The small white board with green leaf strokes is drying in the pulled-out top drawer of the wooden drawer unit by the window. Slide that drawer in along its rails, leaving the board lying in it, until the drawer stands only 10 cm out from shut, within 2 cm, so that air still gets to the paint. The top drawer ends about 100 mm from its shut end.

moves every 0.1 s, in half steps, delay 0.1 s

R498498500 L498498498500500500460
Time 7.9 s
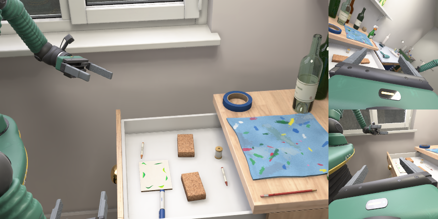C535 R442710439495512599598483507110e420628376 L442680548583507445452460422110e366610548

L498508496504500502460
L501524492507498507460
L503548486513496513460
L503572482518494520460
L504586480522494524460
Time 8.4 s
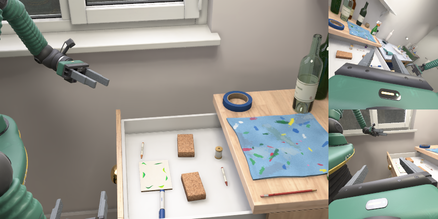C535 R442710439495512599598483507110e420628376 L443691546583519448457463418047e368610547

L504590480522494526460
L502590480524494528467
L499590482524494528500
L497586482526494526500
L497584484526496526500
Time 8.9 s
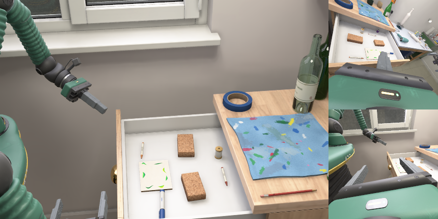C535 R442710439495512599598483507110e420628376 L444716541578548460470473409000e373610546

L495580484526496526500
L495578484526496526500
L493576481526496526500
L494574477526498528500
L498570474522498528500
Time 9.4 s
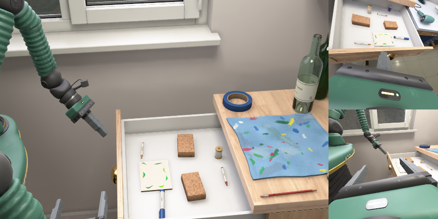C535 R442710439495512599598483507110e420628376 L443738536564573476477489403000e383612544

L504564472520498528500
L508550475516496523500
L512532481511496515500
L507516489505496506500
L502504498504498502500
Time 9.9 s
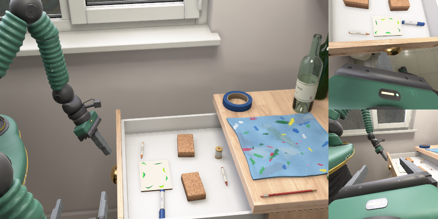C535 R442710439495512599598483507110e420628376 L446750530551585487480496402000e396615537

hold
R498496500
L498496500
hold
L500496500
L506498500
L514498501
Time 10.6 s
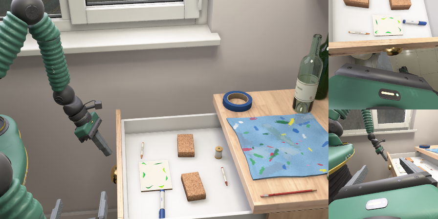C535 R442710439495512599598483507110e420627376 L446750530550585487480497402000e396615536

R498498500 L520498502
L524496504498498498500
L526496504
L534496505
L544498506500498496500
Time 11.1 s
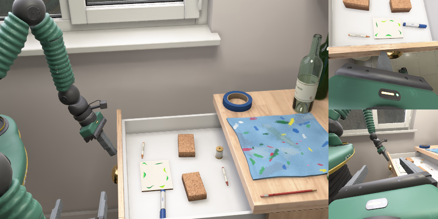C535 R442710439495512599598483507110e420628376 L452750531551585487481496402000e398617537

L550498508
L557498509500498496500
L563496509500498496500e513518513
L567496510500498494500
L567496510
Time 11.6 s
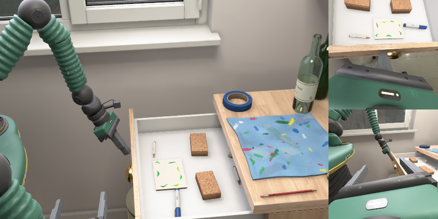C535 R442710439495512599598483507110e420628376 L466750532553584488483497402000e402621539

L568496508498498496500
L568496508498496494500
L568496508
L568496508500498494500
L566496507500498494500
